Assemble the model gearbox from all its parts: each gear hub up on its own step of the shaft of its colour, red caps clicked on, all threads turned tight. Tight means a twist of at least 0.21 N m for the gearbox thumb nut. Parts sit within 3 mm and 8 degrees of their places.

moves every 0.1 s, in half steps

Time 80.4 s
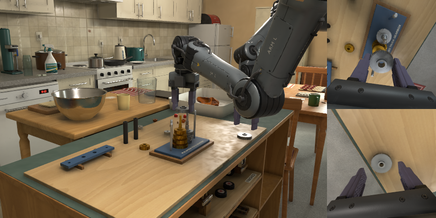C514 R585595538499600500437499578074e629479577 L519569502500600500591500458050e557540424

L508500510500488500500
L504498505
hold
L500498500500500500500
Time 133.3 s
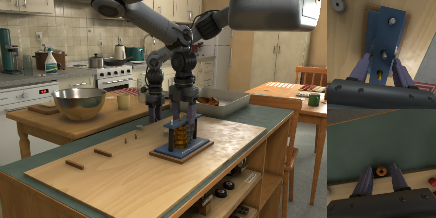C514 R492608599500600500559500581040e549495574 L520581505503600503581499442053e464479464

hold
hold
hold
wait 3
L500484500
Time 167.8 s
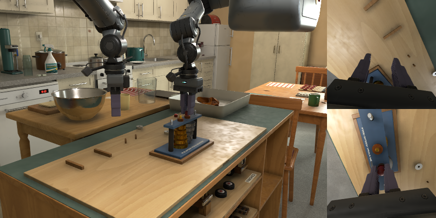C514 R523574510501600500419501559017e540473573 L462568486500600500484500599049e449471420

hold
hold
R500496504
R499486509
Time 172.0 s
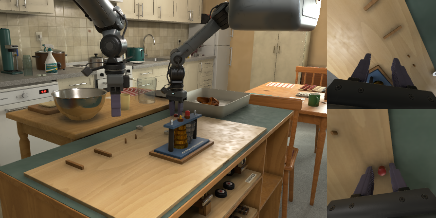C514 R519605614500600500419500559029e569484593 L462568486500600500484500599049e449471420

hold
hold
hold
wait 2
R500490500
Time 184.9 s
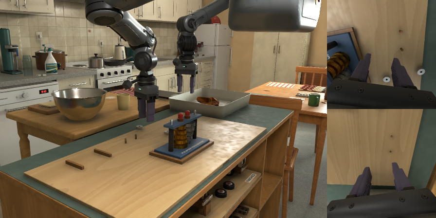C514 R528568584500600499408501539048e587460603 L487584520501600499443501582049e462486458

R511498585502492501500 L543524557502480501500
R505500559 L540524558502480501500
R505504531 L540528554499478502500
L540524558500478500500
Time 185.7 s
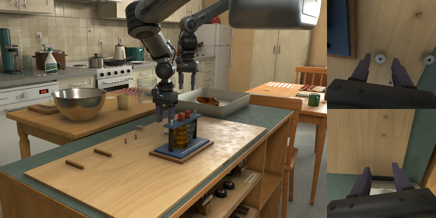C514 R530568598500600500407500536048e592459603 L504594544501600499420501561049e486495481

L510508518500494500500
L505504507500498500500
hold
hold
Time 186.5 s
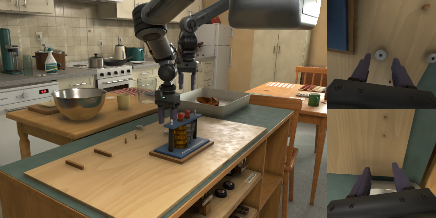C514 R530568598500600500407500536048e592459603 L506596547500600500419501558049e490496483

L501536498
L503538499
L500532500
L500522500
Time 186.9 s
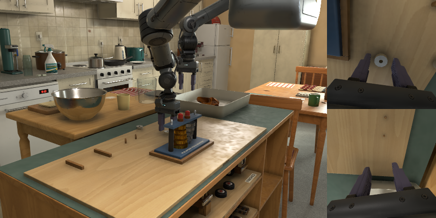C514 R530568598500600500407500536048e592459603 L506604547500600499419501558049e495500484

L500512500
hold
hold
L500500500500500500468
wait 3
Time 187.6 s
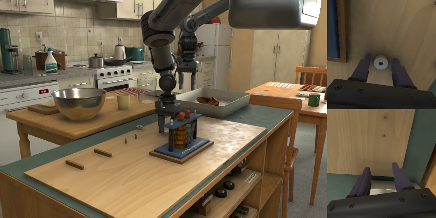C514 R530568598500600500407500536048e592459603 L506606547500600500419501558049e496500484

hold
hold
hold
hold
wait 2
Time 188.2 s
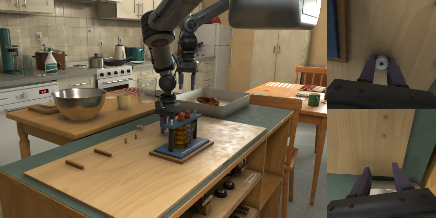C514 R530568598500600500407500536048e592459603 L506606547500600500419501558029e496500484

L498490499
L499478497
L501458487
R498500499 L503442471
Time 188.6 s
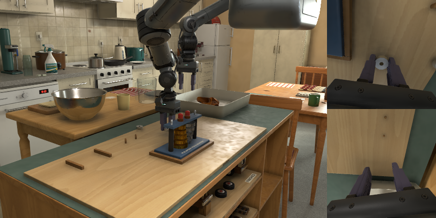C514 R530568598500600500407500536048e592459603 L506601545500600500419500558029e491499482

R490504494 L502434448
R482510487 L505432431e423466450
R467516476 L507434421500500500500e424442456
R454522471 L507436416e432424465
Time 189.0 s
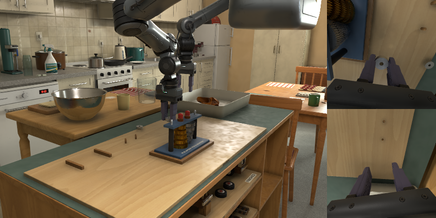C514 R526570595500600500407500536048e587460603 L507586532500600501419499558029e474490472

R446526466500498500500 L507438413e444416469
R443528462 L508438414e451424465
R442528461 L508438414e460428465
R443528462 L508444414e466434464
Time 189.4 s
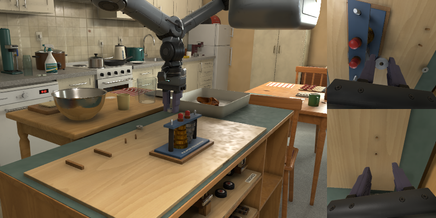C514 R515576588500600500406500535048e573465598 L509574515500600501419499558029e463473464

R442526464 L507460416e470454460
R443528462 L507482421
R443528462 L507504437
R444528465 L505516456
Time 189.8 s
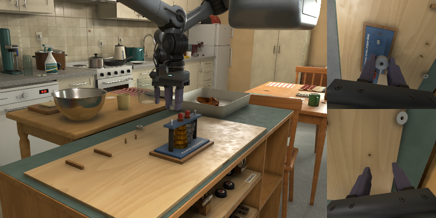C514 R502582580500600500406500535048e559470591 L510567497500600500419500558029e457468455

R444528465 L502514476
R442528461 L502508489
R442526461
R443526462
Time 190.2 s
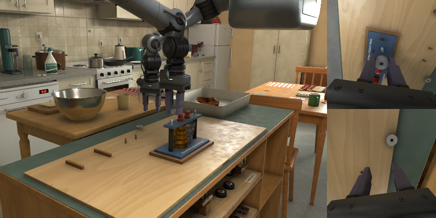C514 R488589571500600500406500535048e547477580 L511569493500600500419500558029e457470453

R446526466
R452526467
R463518476 L500500500
R477510484
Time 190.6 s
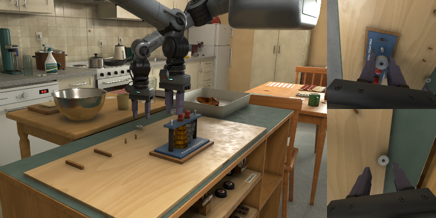C514 R478594564500600500406500535048e538482568 L510569493500600500419500558029e457470454

R489504496
R498502499
hold
hold
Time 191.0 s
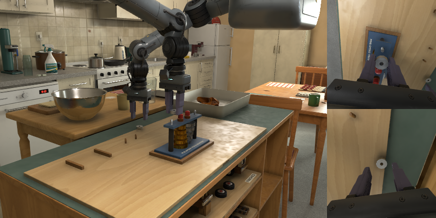C514 R476595563500600500406500535048e537483566 L511569493500600500419500558029e457470453

L496500495
L494502490
L492504486
L490508485
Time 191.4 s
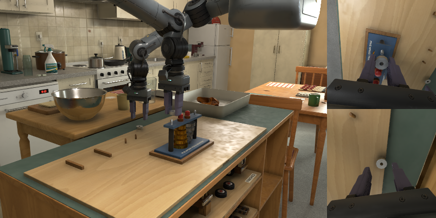C514 R476595563500600500406500535048e537483566 L509570491500600500419500558029e456470451

L493510489
L497512494
L499516497
L500516500
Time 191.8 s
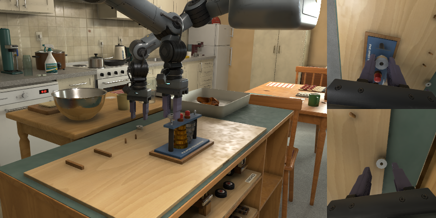C514 R476595563500600500406500535048e537483566 L508573489500600500419500558029e455472449

L500516500
L500514500
L500512500
L500508500
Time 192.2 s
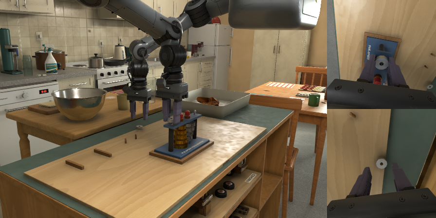C514 R476595563500600500406500535048e537483566 L508576489500600500419500558029e456474450

hold
L500502500500506500500
L500502500500542500500
L500502500500582500500e504482514
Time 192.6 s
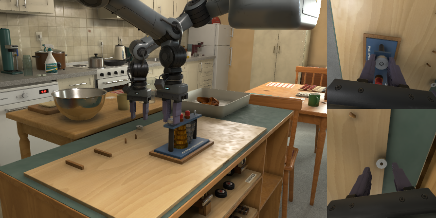C514 R476595563500600500406500535048e537483566 L508576489500600500423500563029e456474450

L500502500500600500500
L500502500500602500500e503474515
L500502500500602500500
L500502500500602500500
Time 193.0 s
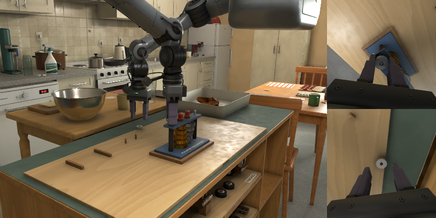C514 R476595563500600500406500535048e537483566 L508576489500600500495500600029e456468453

L500502500500602500500e504474516
L500502500500602500500
L500502500500602500500
L500502500500602500500
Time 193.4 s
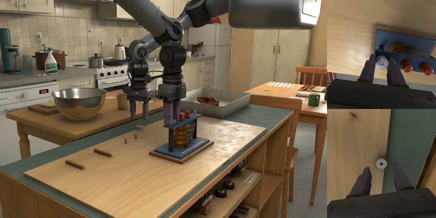C514 R476595563500600500406500535048e537483566 L508576489500600500567500574029e458463457

L500502500500602500500
L499500502500602500500e501494505
L501500503500602500500
L501500503500600500500e501500503
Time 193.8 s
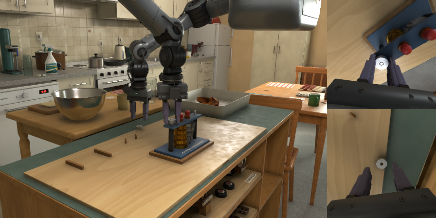C514 R476595563500600500406500535048e537483566 L508576489500600500599500515029e459460459

L501500503500602500500e498504499
L501500503500602500500
L501500503500602500500e500502500
L501500503501602498500
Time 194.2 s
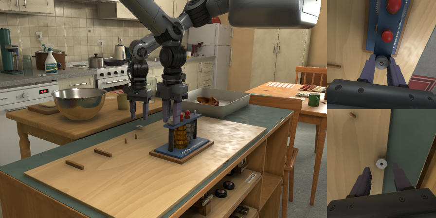C514 R476595563500600500406500535048e537483566 L508576489500600499575500434029e459461459

L501500503501602498500e498502496
Re502502504 L501500503500602500500e498504496
L501500503500600500500
L501500503501600498500
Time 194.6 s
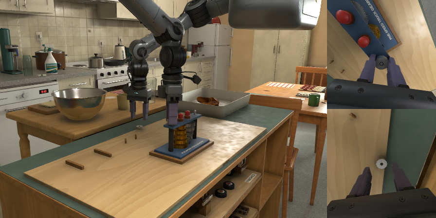C514 R476595563500600500406500535048e537483566 L508576489500600500507500400029e459460459

L501500503501602498500
L501500503500596500510
L501500503500558500508
hold
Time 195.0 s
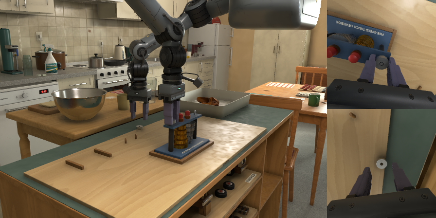C514 R476595563500600500406500535048e537483566 L508576489500600499446500416029e461456462

L501500503500502500500
L498500499500492500500
L498500499500454500500
L500500500500412500500
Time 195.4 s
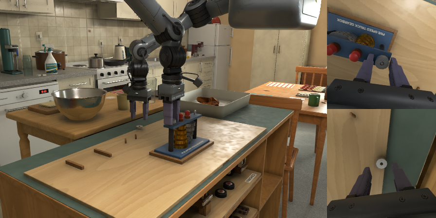C514 R476595563500600500406500535048e537483566 L508576489500600500458500409037e460457461

L502500501500394500500e491524483
L501500498500392500500
L498500499500392500500
L500500500500392500500
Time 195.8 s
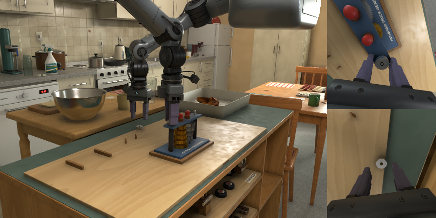C514 R476595563500600500406500535048e537483566 L508576489501600500538500407037e458463457

L500500500500390500500e495522485
L500500500499390502500
L500500500499392502500
L500500500500392500500
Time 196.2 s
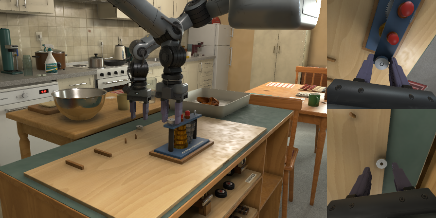C514 R476595563500600500406500535048e537483566 L508576489500600500594500466037e457468454

L500500500500392500500
L500500500500392500500e500522488
L500502500500390500500
L500502500500390500500
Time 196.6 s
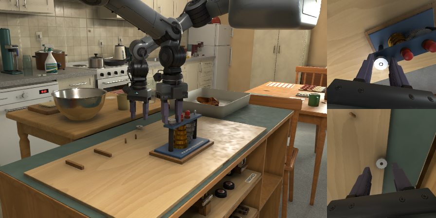C514 R476595563500600500406500535048e537483566 L508576489501600500593500537037e456474450

L500500500499392502500
L500500500499392502500e501518494
L500500500500390500500
L500500500500390500500e499504497
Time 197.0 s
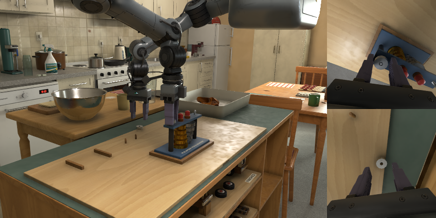C514 R476595563500600500406500535048e537483566 L508576489500600500524500597037e456479447

L500500500500392500500e501494505
L500500500500392500500
L500500500500390500500e500500500
L501500498500390500500e500492504
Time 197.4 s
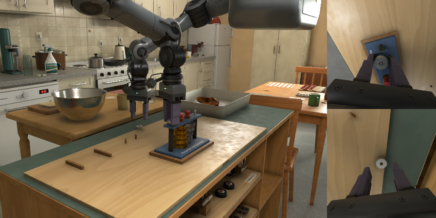C514 R476595563500600500406500535048e537483566 L508577489500600500444500583037e455478447

L500498500500392500500
L500500500498392499500e502502501
L500502500498392499500e502492508
L499500502500398500479
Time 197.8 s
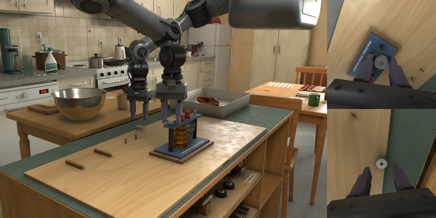C514 R476595563500600500406500535048e537483566 L508576489501600500401501514037e456478447

L500500500500436500500
L501500498500476500500
L500500500500494500500
hold
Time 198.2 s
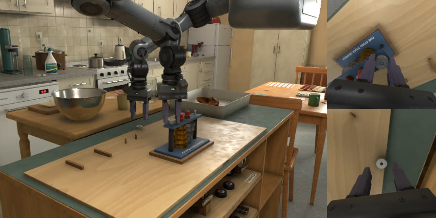C514 R476595563500600500406500535048e537483566 L508576489501600500401501484029e456479446

hold
hold
hold
L500500500500546500500e501486510
L500500500500592500500
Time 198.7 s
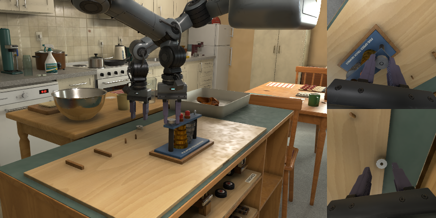C514 R476595563500600500406500535048e537483566 L508576489501600500400501499029e456478447

L500500500500608500500
L500500500500608500500e502474517
L500500500500608500500
L499500502500608500500
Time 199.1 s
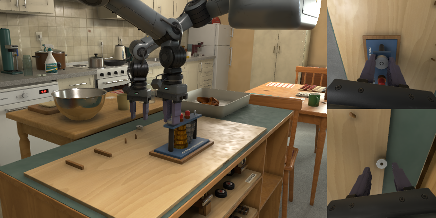C514 R476595563500600500406500535048e537483566 L508576489500600500439501579029e456473450

L499500502500608500500
L499500502500610500500e501474514
L499500502500608500500
L499500502500608500500e503470518
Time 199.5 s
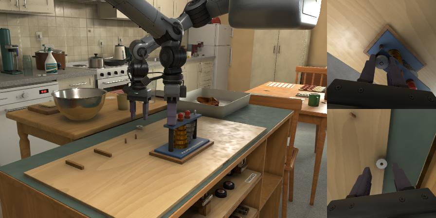C514 R476595563500600500406500535048e537483566 L508576489500600499508501600029e457468454

L499500502501608498500
L498500503500608500500
L498500503502610501500e507472520
L498500503503610499500
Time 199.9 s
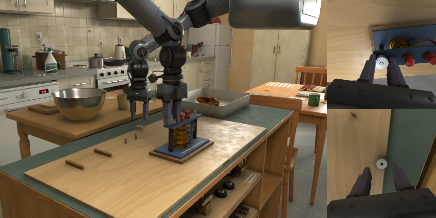C514 R476595563500600500406500535048e537483566 L508577489500600499579500561029e458462458

Re502500501 L498500503500608500500e504488509
L500500504502608501500e501498505
L500500504503608499500e501494503
L501500503501608498500e497502498
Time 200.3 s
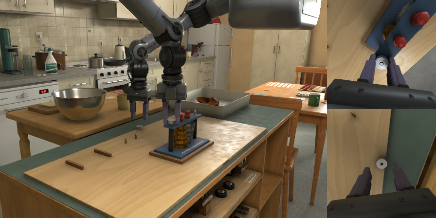C514 R476595563500600500406500535048e537483566 L508577489500600499596500473029e459460459

L501500503500610500500
L501500503500608500500e499504497
L499500502501608498500
L499500502501608498500e496502495
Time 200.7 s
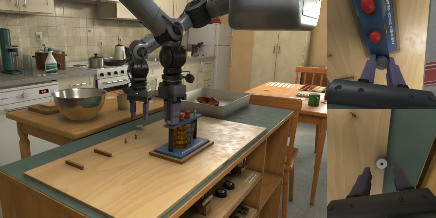C514 R476595563500600500406500535048e537484567 L508577489500600499545499411027e459460459

L499500502500610500500e498504499
L499500502500608500500
L499500502501608498500
L499500502501602498510
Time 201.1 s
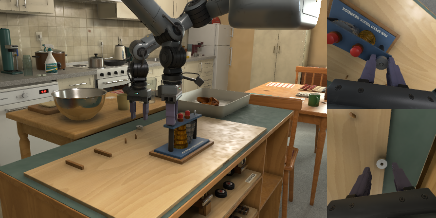C514 R476595563500600500406500535048e537484566 L508577489500600499465500407027e460459460

L499500502500562500500
L499500502500520500500
hold
L500500500500492500500
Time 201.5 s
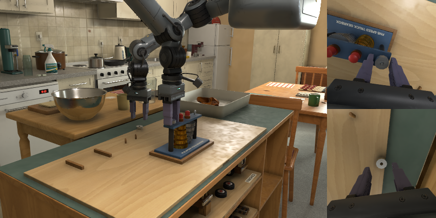C514 R476595563500600500406500535048e537483566 L508577489500600500448500415037e461457462

L500500500500454500500
L500500500500412500500
L500500500500394500500
L500500500500392500500
